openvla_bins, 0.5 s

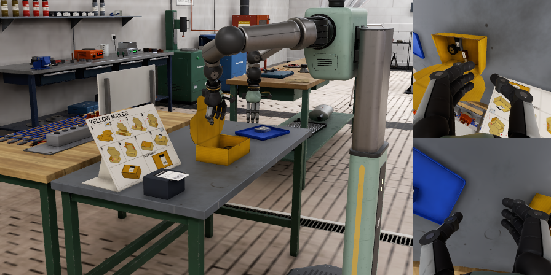R 240 -100 2585, 0 97 23, -14 23 -96, 74, tips 0 -47 144, 23 45 146, 0 45 147, -23 45 146. L 34 -81 2121, 4 79 61, -49 55 -68, 30, tips 0 25 145, 23 -22 146, 0 -23 147, -23 -23 147. Base. Camera 661, 0 -97 -24

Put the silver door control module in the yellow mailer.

145 117 175 129 91 119 151 128 128 128 128 128 128 128 128 128 128 128 128 128 128 128 128 128 128 60 128 128 128 128 128 128 128 128 128 128 128 128 128 128 128
